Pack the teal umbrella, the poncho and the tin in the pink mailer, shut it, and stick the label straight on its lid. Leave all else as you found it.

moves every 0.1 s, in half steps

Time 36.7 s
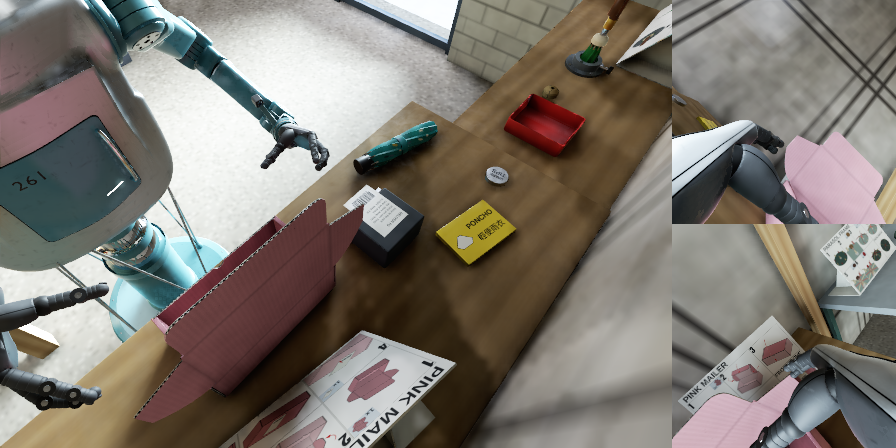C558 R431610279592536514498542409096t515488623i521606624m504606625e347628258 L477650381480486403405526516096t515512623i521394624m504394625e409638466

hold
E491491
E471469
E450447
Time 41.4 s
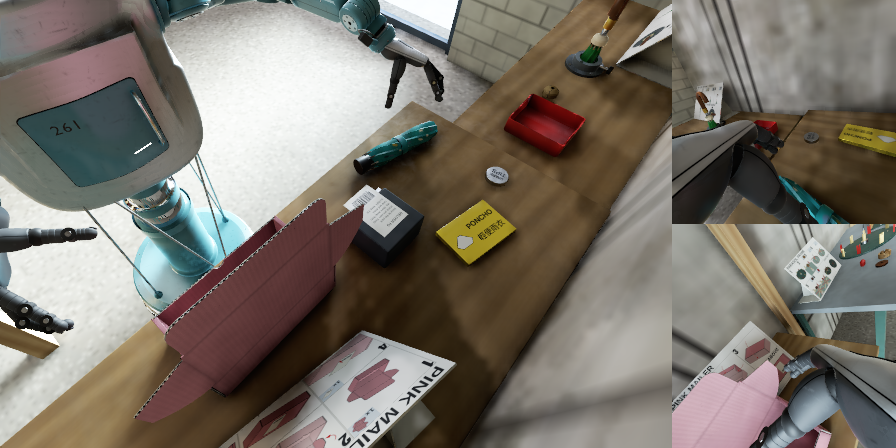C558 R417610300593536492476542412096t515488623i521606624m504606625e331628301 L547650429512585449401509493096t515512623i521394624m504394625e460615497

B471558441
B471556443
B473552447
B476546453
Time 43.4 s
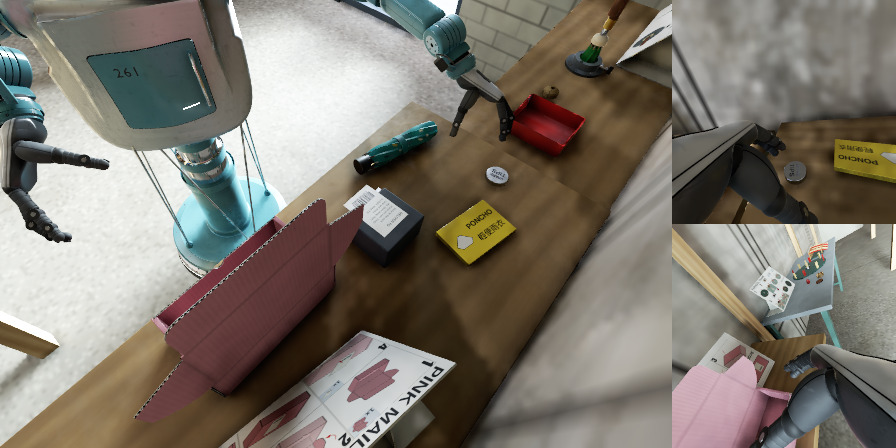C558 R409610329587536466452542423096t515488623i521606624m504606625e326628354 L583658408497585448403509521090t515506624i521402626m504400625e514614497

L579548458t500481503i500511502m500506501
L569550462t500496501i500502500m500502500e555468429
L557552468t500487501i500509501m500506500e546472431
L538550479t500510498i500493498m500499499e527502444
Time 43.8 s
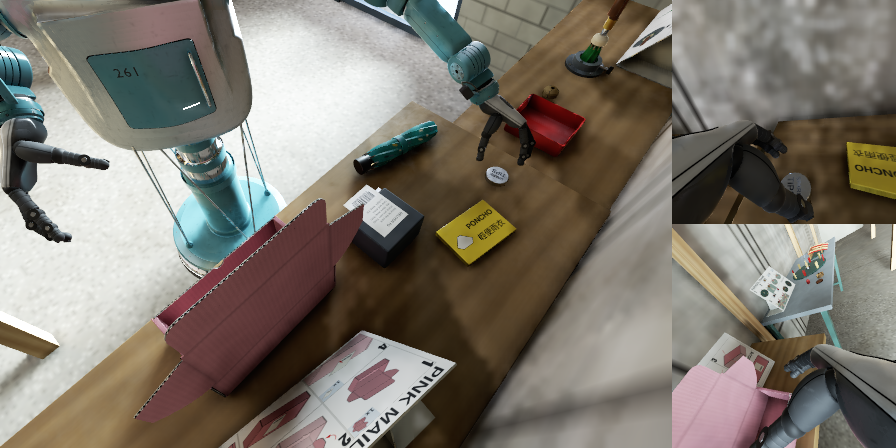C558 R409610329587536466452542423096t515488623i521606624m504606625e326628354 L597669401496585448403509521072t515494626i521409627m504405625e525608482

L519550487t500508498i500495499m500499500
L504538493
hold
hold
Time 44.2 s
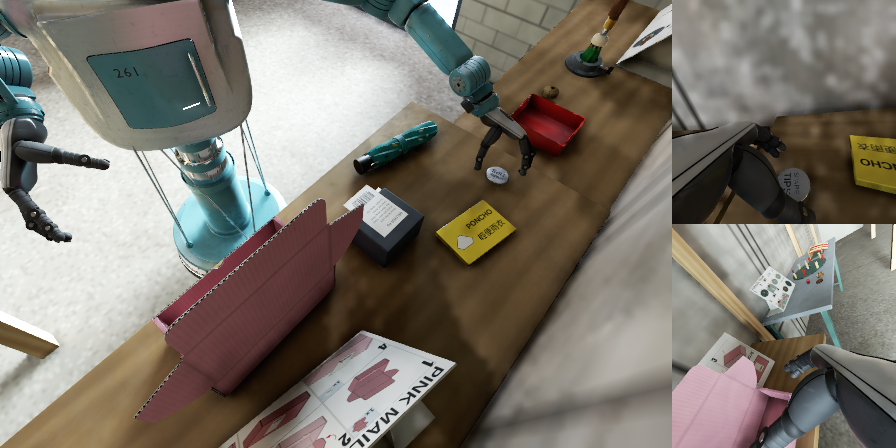C558 R409610329587536466452542423096t515488623i521606624m504606625e326628354 L598674399497585448403509521086t515503624i521403626m504403625e526611477

hold
hold
L500502500
L500506500
L498510499
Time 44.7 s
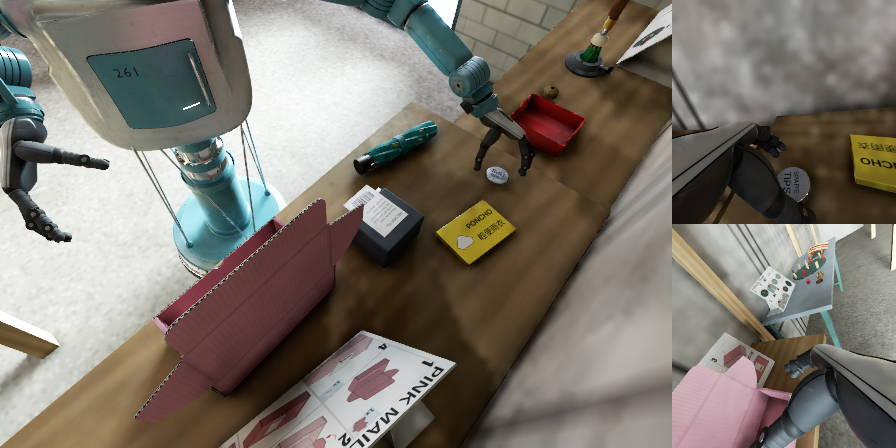C558 R409610329587536466452542423096t515488623i521606624m504606625e326628354 L598675399497585448403509521086t515503624i521403626m504403625e526612476

L499512497
L501512498
L501512498
L501512498
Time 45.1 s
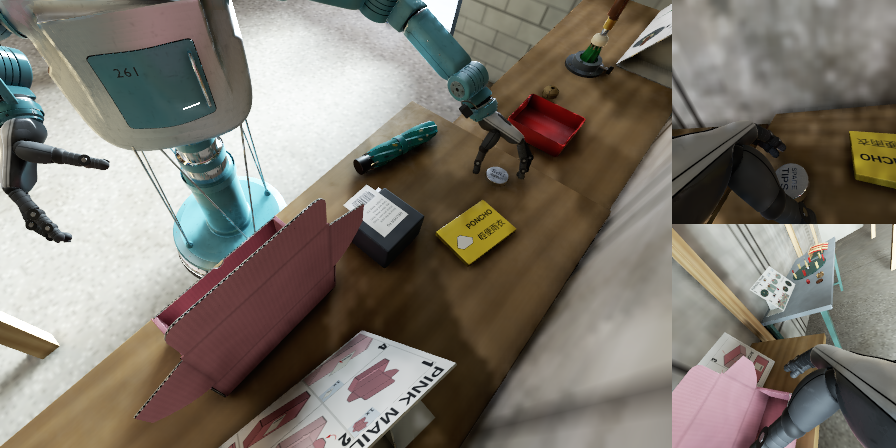C558 R409610329587536466452542423096t515488623i521606624m504606625e326628354 L598678399497585448403509521086t515503624i521403626m504403625e526613475

L498512499
L499510497
L500512500
L500512500
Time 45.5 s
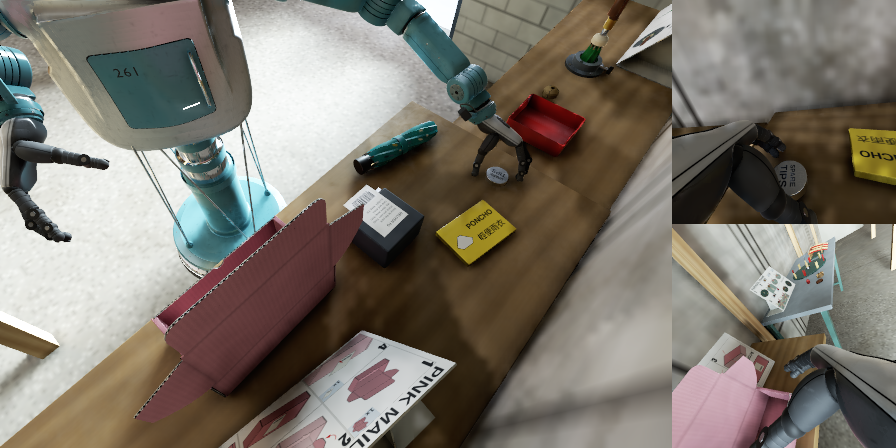C558 R409610329587536466452542423096t515488623i521606624m504606625e326628354 L598679399497585448403509521086t516504624i521403626m504403625e526615474

L500500500
hold
Lt498500501
hold
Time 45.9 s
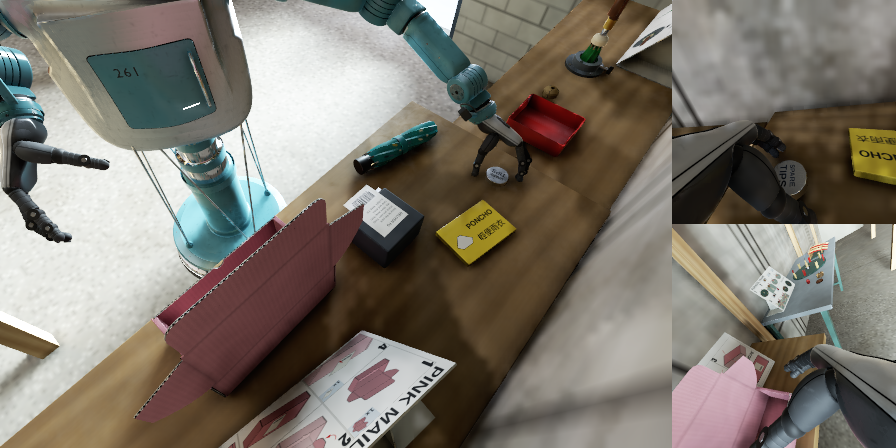C558 R409610329587536466452542423096t515488623i521606624m504606625e326628354 L598679399497585448403509521086t516504625i521403626m504403625e526615474

Lt499500500
hold
Li500502500m500503500
L499502502t500493500i500508500m500509500
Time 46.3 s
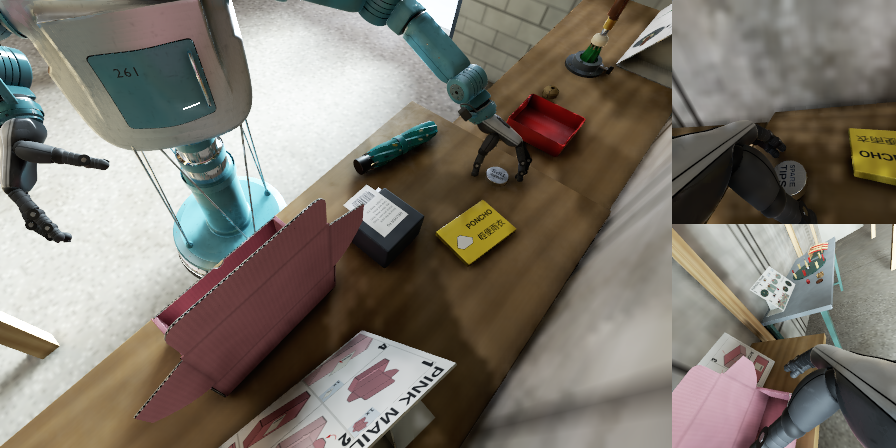C558 R409610329587536466452542423096t515488623i521606624m504606625e326628354 L598679399497585448403509521085t516504624i521404626m504404625e526615474

L500504500t500488500i500511500m500512500
L500504500501500498500t499488500i500511500m500512500
L501504498t499489500i500511500m500512500
Lt498489500i500511500m500512500
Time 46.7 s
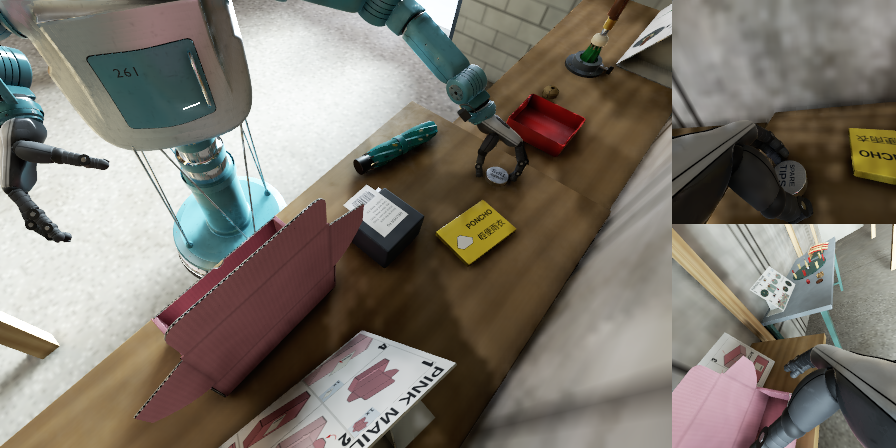C558 R409610329587536466452542423096t515488623i521606624m504606625e326628354 L598679398497585448403509521059t517493625i521418626m504420626e525615475

L500504500t499489500i500511500m500511500
Lt499489500i500505500m500505500
Lt499501500i500502500m500501500
Lt499497499i500502499m500503499
Lt499493499i500506499m500505499
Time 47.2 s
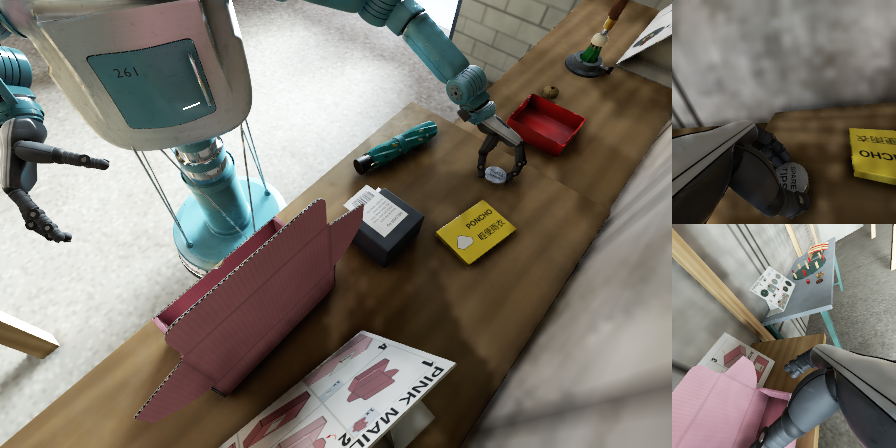C558 R409610329587536466452542423096t515488623i521606624m504606625e326628354 L598679399498585448403510521046t517487624i521427625m504425626e525615475

Lt499488498i500507498m500506498
hold
Lt500486498i500506499m500509498
Lm500510498
Lt500487499
hold
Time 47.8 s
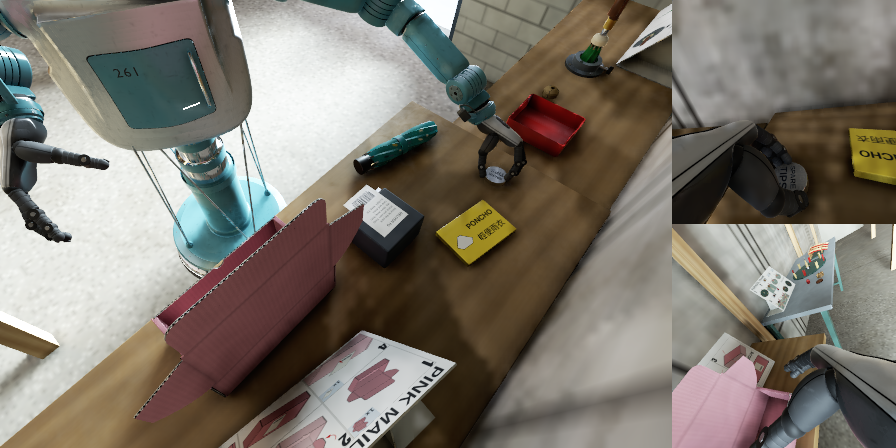C558 R409610329587536466452542423096t515488623i521606624m504606625e326628354 L598679399498585448403510521042t516485624i521432624m504425626e525616475

hold
L500500500
L499480502500500500500
L494458498
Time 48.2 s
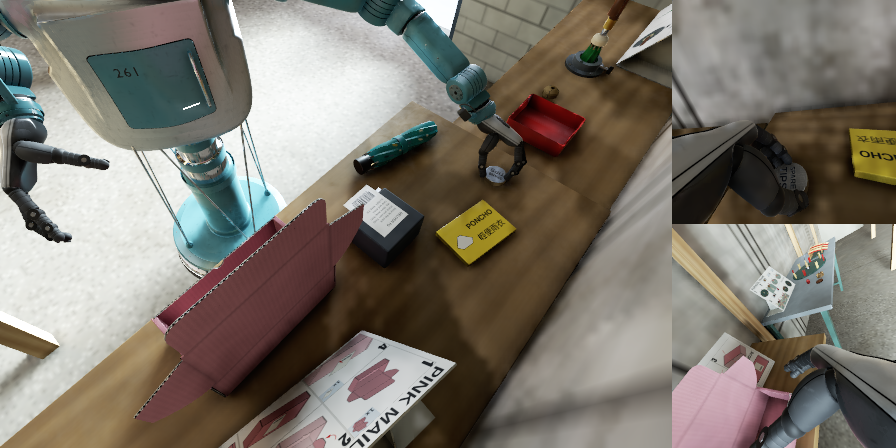C558 R409610329587536466452542423096t515488623i521606624m504606625e326628354 L598678399498585448403510521042t516485624i521432625m504425626e525615475

L471448486
L445452476500502500500
L424462469
L409468462
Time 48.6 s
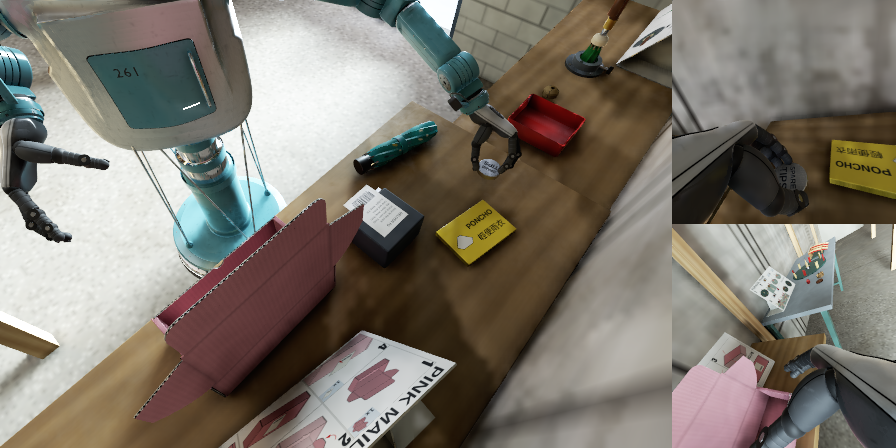C558 R409610329587536466452542423096t515488623i521606624m504606625e326628354 L588668395498585448403510521041t516485625i521432625m504425626e522616482

L402472460
L402472458
L402472458e482526503
L400474457500502500500e489520496
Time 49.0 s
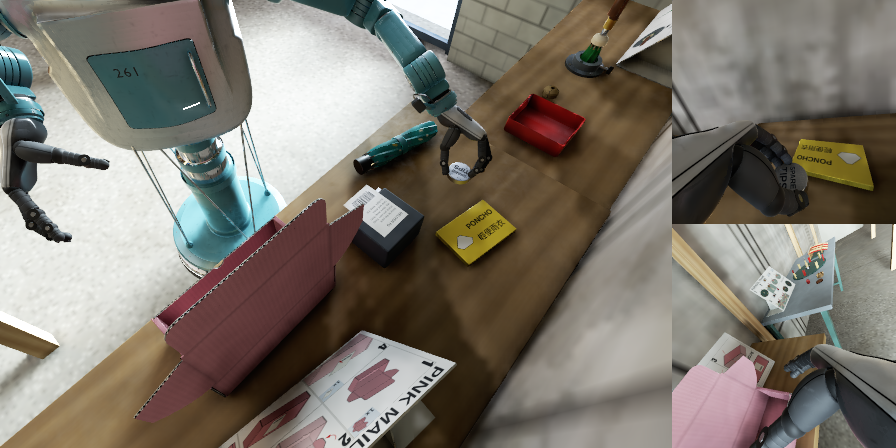C558 R409610329587536466452542423096t515488623i521606624m504606625e326628354 L567662386498585448403511521041t516485625i521432625m504425626e516624485

L400474457e495518490
L400476457e500518481
L400474457499502502500e502518473
L400474457e505518464
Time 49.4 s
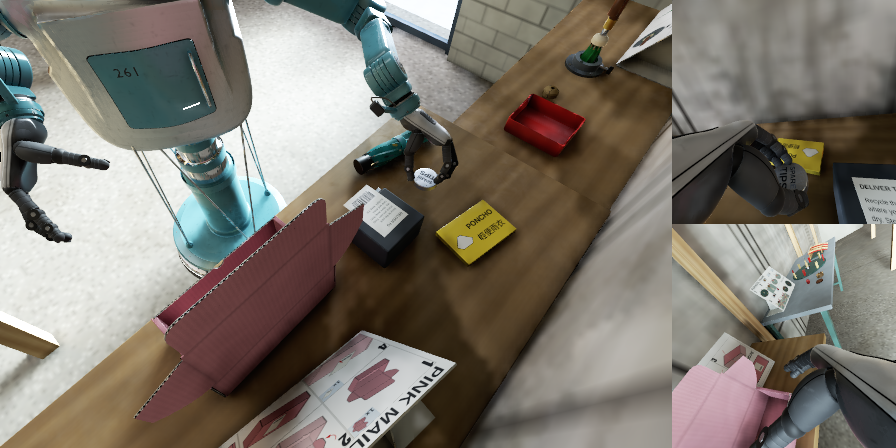C558 R409610329587536466452542423096t515488623i521606624m504606625e326628354 L546657377498585448403511522041t516485625i521432625m504425626e516628481

L400474459e509518454
L402474458
L403476456500504500500
L402478453
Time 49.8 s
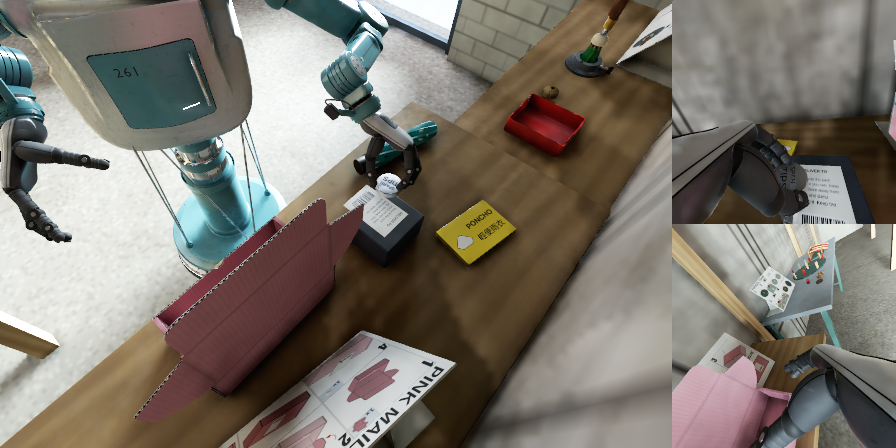C558 R409610329587536466452542423096t515488623i521606624m504606625e326628354 L525651369498585448403511522041t517485625i521432625m504425626e517633469

L403480449499506502500
L404482446501508503500
L407486442502510501500e471534402
L408488439500510500500e466528403
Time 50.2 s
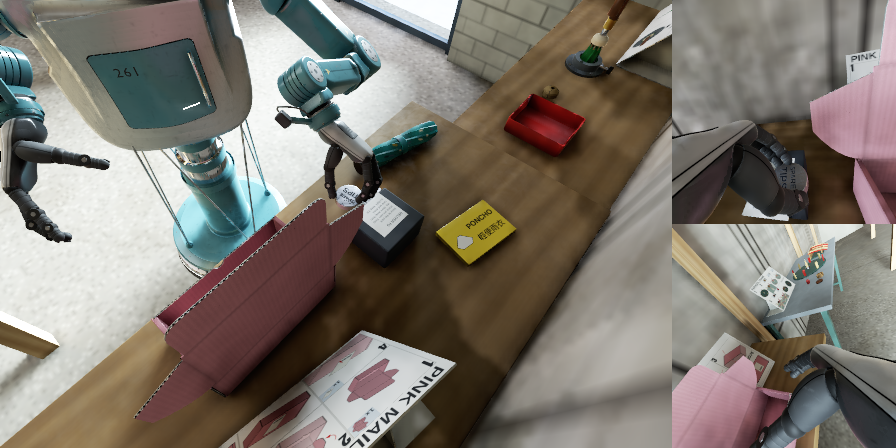C558 R409610329587536466452542423096t515488623i521606624m504606625e326628354 L505648358495585448404511527041t517485625i521432625m504425626e511642449

L412494436500512500500e461524407
L415496432499514502500e456518414
L419498427499516502500
L419502425499518502500
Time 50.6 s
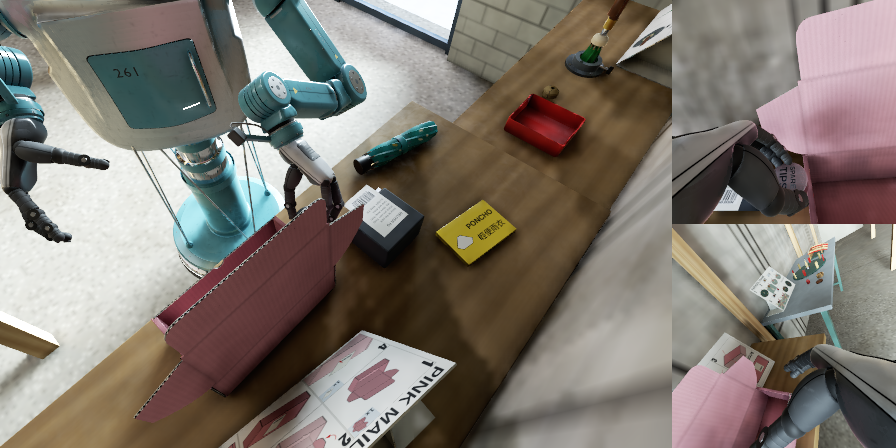C558 R409610329587536466452542423096t515488623i521606624m504606625e326628354 L486647344490585449407510536041t517485625i521432625m504425626e502646430

L422504424500520500500
L422506422500520500500e458496434
L424506423499520502500e460490436
L424506423499520502500e457488440
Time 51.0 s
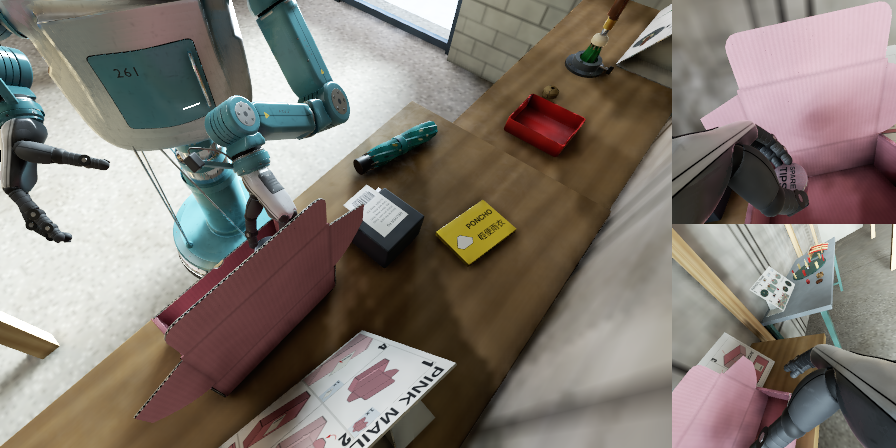C558 R409610329587536466452542423096t515488623i521606624m504606625e326628354 L469648328483586451413510548041t517485625i521432625m504425626e492645416

L424506423497520501500e453486443
L423506420498520499500e453482445
L425506421500520500500e450478446
L427506426499518502500e452474448
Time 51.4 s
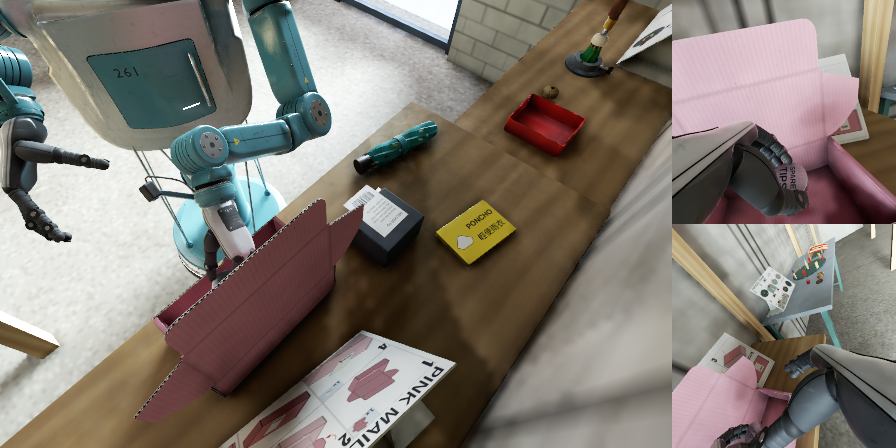C558 R409610329587536466452542423096t515488623i521606624m504606625e326628354 L453649311476586454421510560041t517485625i521432625m504425626e482641404

L440506438499514502500
L456504454497512501500
L476502476
L492502491
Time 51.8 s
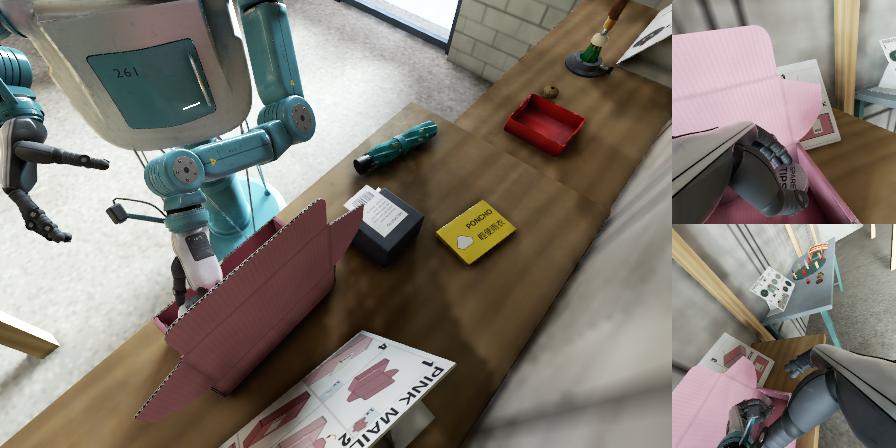C558 R409610329587536466452542423096t515488623i521606624m504606625e326628354 L442650301472586456426510567041t517485625i521432625m504425626e475638397

Lt499489499i499502500
Lt499491499i499500500m501509498
L502500501
hold
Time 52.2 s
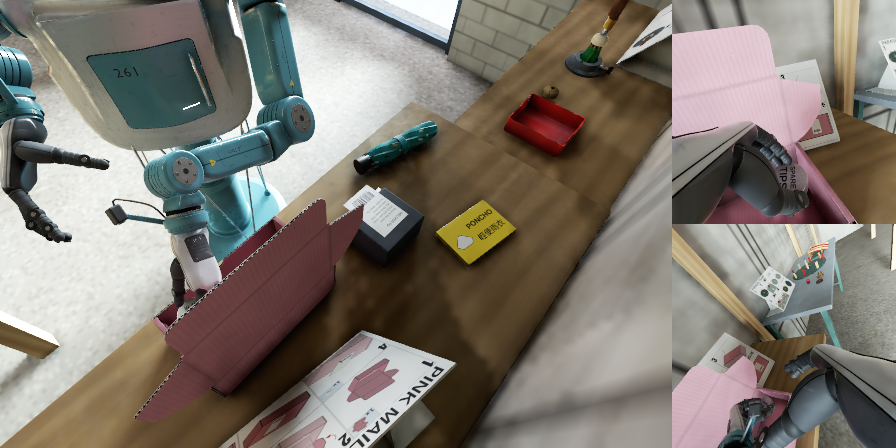C558 R409610329587536466452542423096t515488623i521606624m504606625e326628354 L442650301472585456426510567042t516485625i521432625m504425626e475638397

L504502499
L514520488
L526540479
L526558479
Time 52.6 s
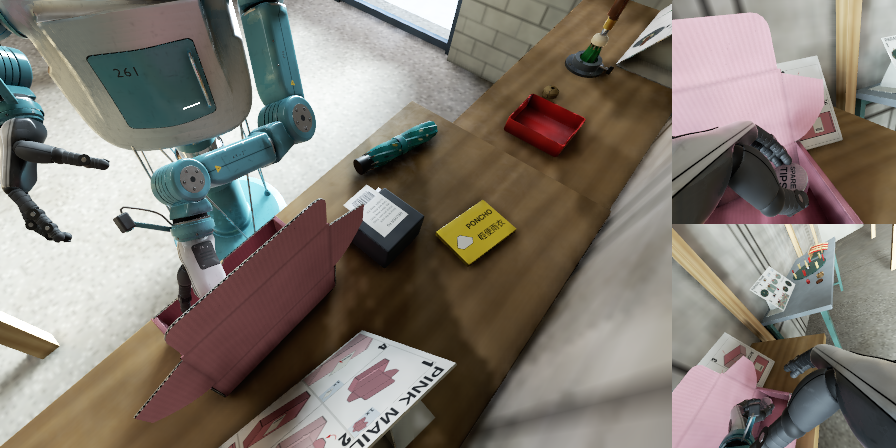C558 R409610329587536466452542423096t515488623i521606624m504606625e326628354 L445654299472585456426510567042t516485625i520432625m504425626e476638398

L519568485
L509576492t499489498i500502499m501510497
L503576497t499487498i500503499e496514511
L500566500
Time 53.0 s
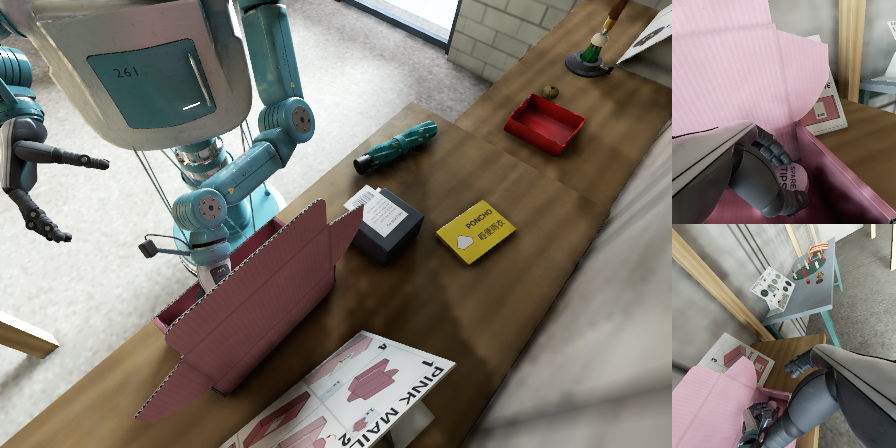C558 R409610329587536466452542423096t515488623i521606624m504606625e326628354 L448669297472585456426510567042t516486624i521432624m505425626e475641400

L502552501i500503500m500510497
L499540502
L500532500
L500520500
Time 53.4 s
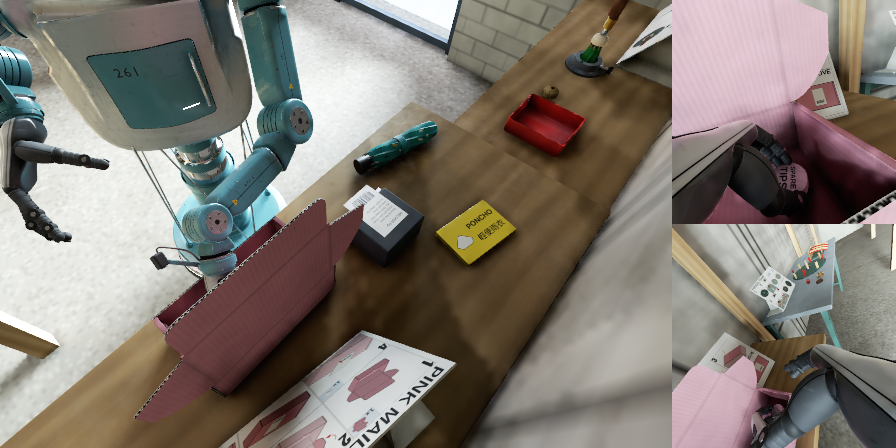C558 R409610329587536466452542423096t515488623i521606624m504606625e326628354 L448678297472585456426510567042t516485624i521432625m504425626e473643402

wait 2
Lt499490499m500508498
L500502500t500497500i500501500m500503500
Lt500501500i500499500m500499500
L500496500t500501500i500498500m500499500
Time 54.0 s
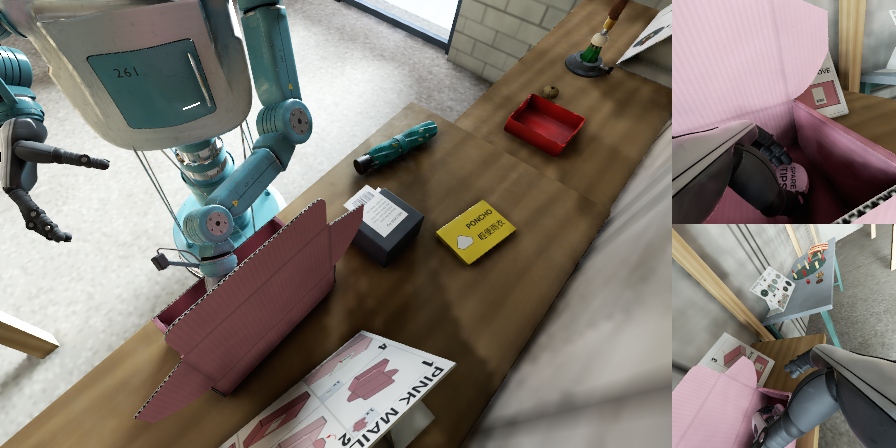C558 R409610329587536466452542423096t515488623i521606624m504606625e326628354 L448679297472585456426511567044t516487624i521432625m504424626e473643402

L500476500t500502500i500497500m500498500
L500450500t500502500i500497500m500498500
L501428503t500505499i500492500m500494499
L500418506t499507500i500486501m500491500e518480485
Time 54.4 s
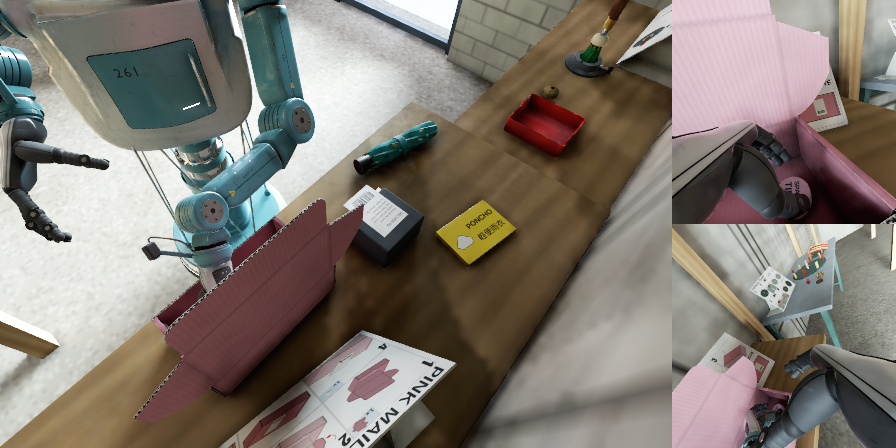C558 R409610329587536466452542423096t515488623i521606624m504606625e326628354 L448667297472585456426510567053t516490624i521426625m504420626e474642401

L496410518t499504500m500493499
L498410537t499500500i500492500
L513424557502498501500
L532442571502496501500
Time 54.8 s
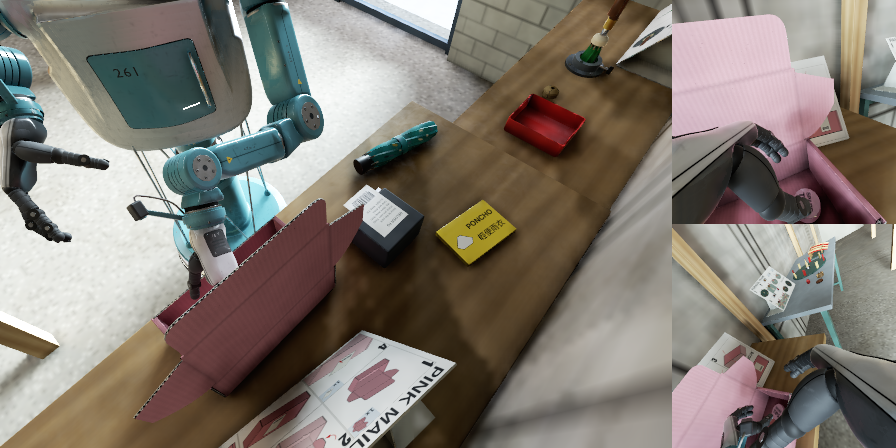C558 R409610329587536466452542423096t515488623i521606624m504606625e326628354 L449650306472585456425510566062t515492624i521415625m504415625e479640401

L552468580502494501500e555514545
L566488582502494501500e561518558
L572496582502492501500e561518566
L574498583500492500500e559514570
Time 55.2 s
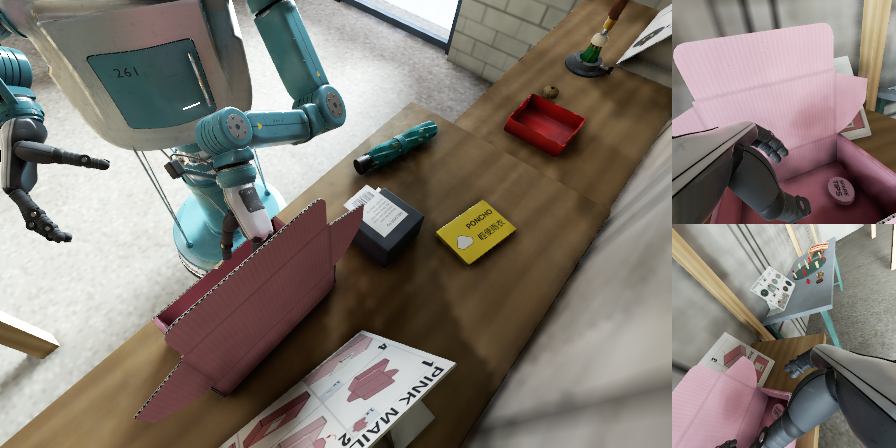C558 R409610329587536466452542423096t515488623i521606624m504606625e326628354 L463647323474585454422510562062t515492624i521415625m504414625e491643412

L574496583500492500500e558508574
L572498582502492501500e557502577
L573496580502492501500
L575498579502494501500
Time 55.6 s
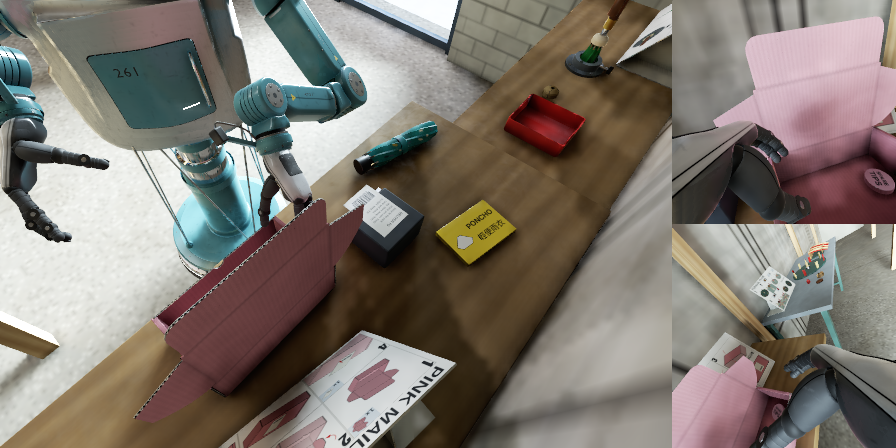C558 R409610329587536466452542423096t515488623i521606624m504606625e326628354 L478646340476585453419509558062t515492624i521415625m504414625e503644428

L580498577502494501500
L585500570
L592502559500496500500e556454600
L597502551
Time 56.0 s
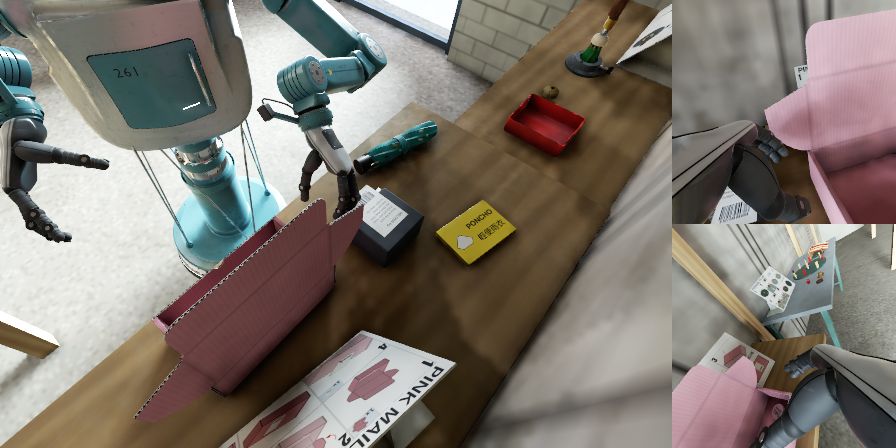C558 R409610329587536466452542423096t515488623i521606624m504606625e326628354 L497646354477585452417509555062t515492624i521415625m504414625e515638449

L601504539502500501500
L605506528501502503500
L606506516499504502500
L608506510500504500500
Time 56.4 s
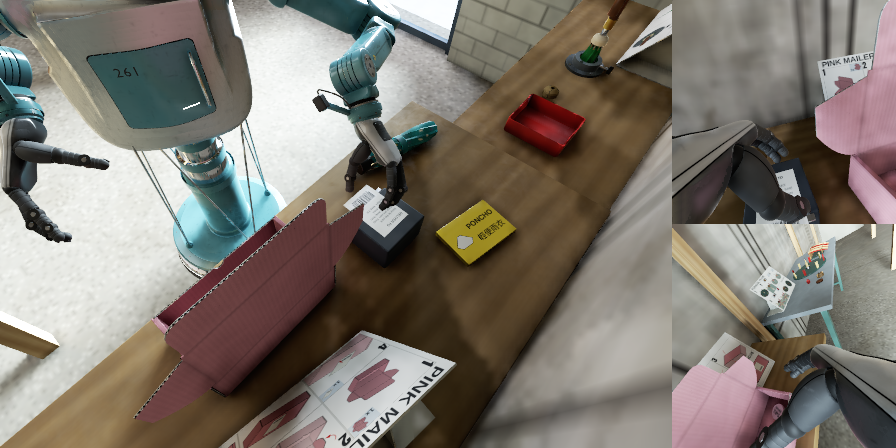C558 R409610329587536466452542423096t515488623i521606624m504606625e326628354 L519647359475585453419507557062t515492624i521415625m504414625e523626465

L609508502500504500500
L609510495500506500500
L609512495502506501500
L606510497500506500500
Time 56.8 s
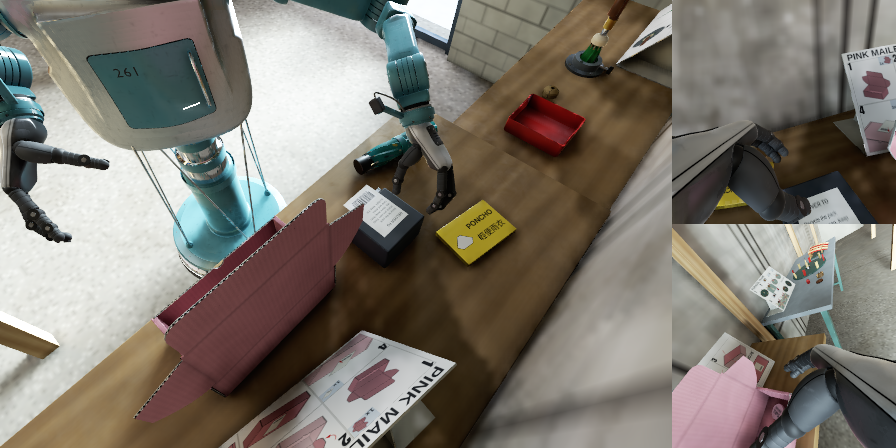C558 R409610329587536466452542423096t515488623i521606624m504606625e326628354 L541649358472585455421506561062t515492624i521415625m504414625e527617468

L587508497500504500500
L564504498500502500500e511482485
L534502498
L513502500
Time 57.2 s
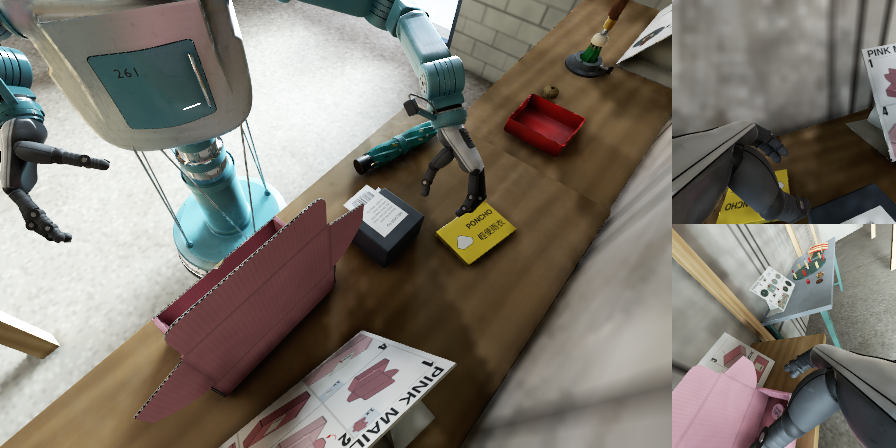C558 R409610329587536466452542423096t515488623i521606624m504606625e326628354 L553650358471585456422506563062t515492624i521415625m504414625e529613465

L502502501500500500500
L500500500
hold
hold
B498503498
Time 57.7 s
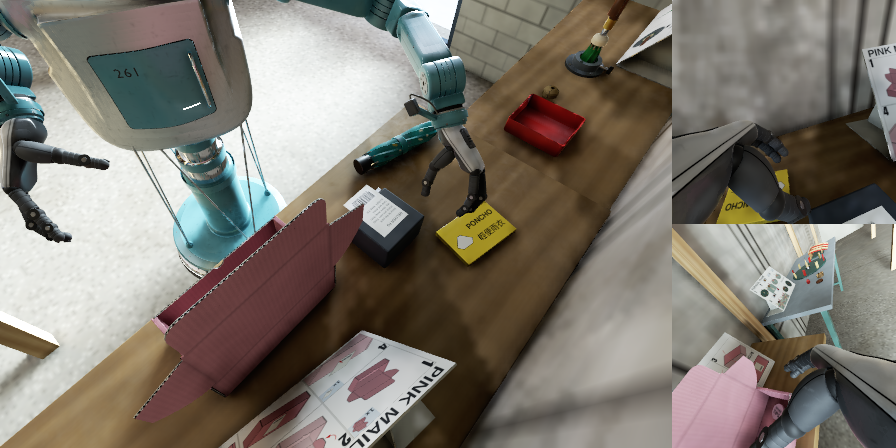C558 R409610329587536466452542423096t515488623i521606624m504606625e326628354 L553650358471585456422506563062t515492624i521415625m504414625e529613465

B492511491
B484522481
B476533471
B470541464
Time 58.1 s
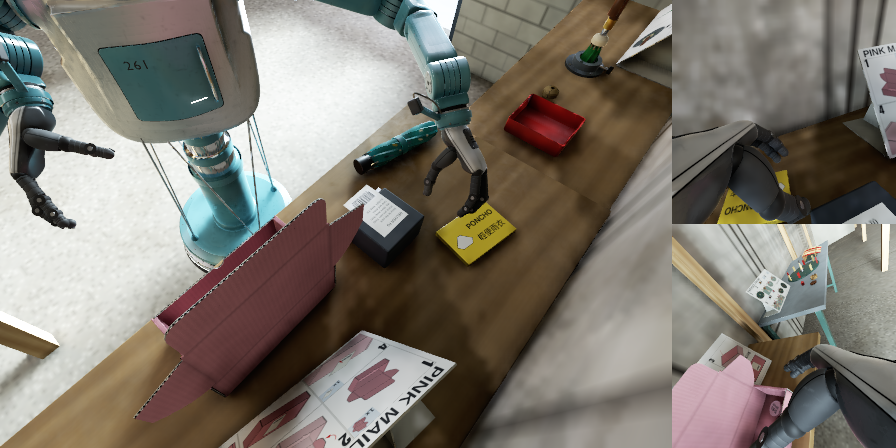C558 R409610337585536462448542425096t515488623i521606624m504606625e328628366 L554650358469585457426506567062t515492624i521415625m504414625e536613466

B466547460
B465549458
B466548458
B469544462
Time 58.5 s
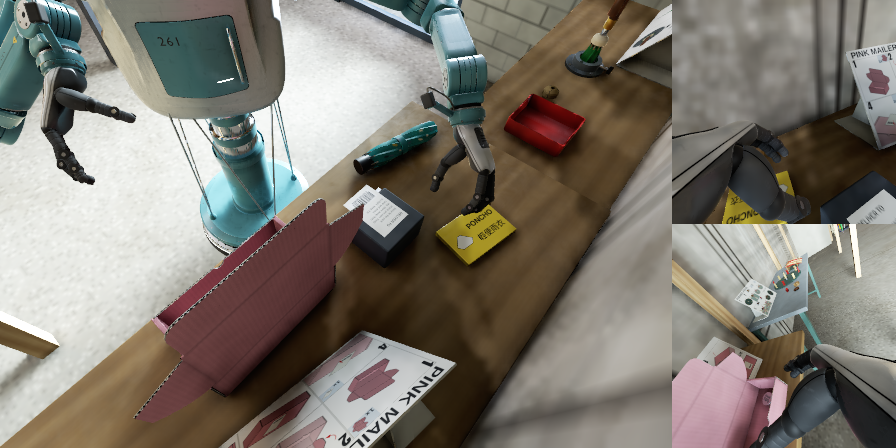C558 R411610357579536451439542432096t515488623i521606624m504606625e333628396 L557650359464585462435506575062t515492624i521415625m504414625e552613469

B474537468
B481527476
B488516485
hold
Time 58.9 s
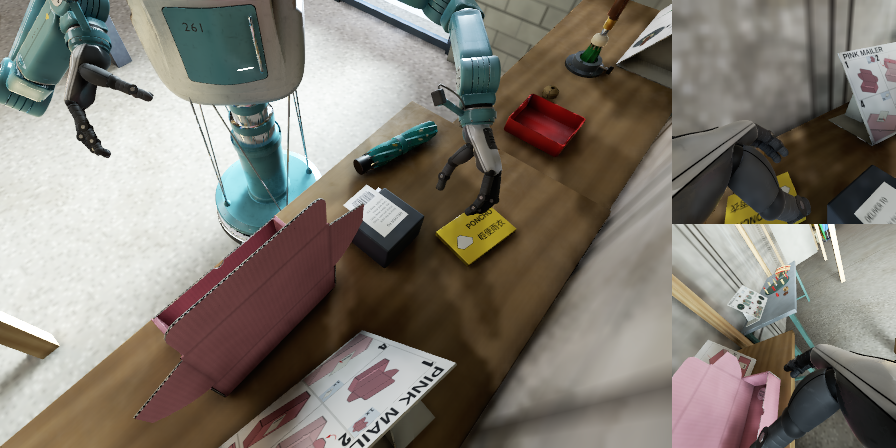C558 R413610368575536445434541437096t515488623i521606624m504606625e339628413 L559650359461585464441506580062t515492624i521415625m504414625e563613469

hold
hold
hold
hold
